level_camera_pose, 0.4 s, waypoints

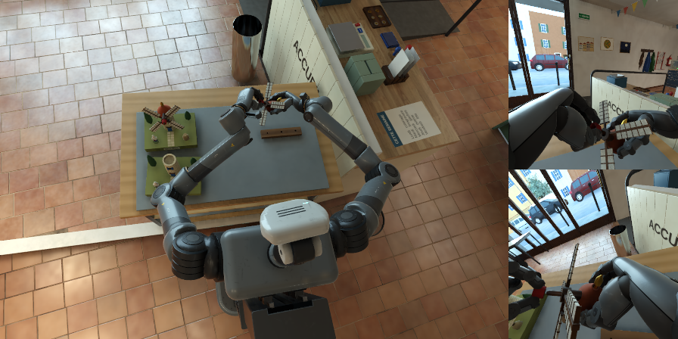R 176 1008 673, -83 53 -19, -5 27 96, 50, tips 17 13 124, 26 79 125, 6 79 125, -14 42 56. L 114 934 645, 61 73 31, 17 26 -95, 7, tips 17 -35 123, 25 -58 124, 6 -58 124, -14 -42 56. Base. Camera 1184, 9 93 35, 100 -10 0
R544752418417553481495527596050t500500500i500500500m500500500r500500500 L529734411561573531517526405007t500500500i500500500m500500500r500500500 B500500500

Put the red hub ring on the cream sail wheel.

R544752418417553481495527596035t503528495i500486498m499487497 L530735412561573530516526405000t502482494i499510496m500508496
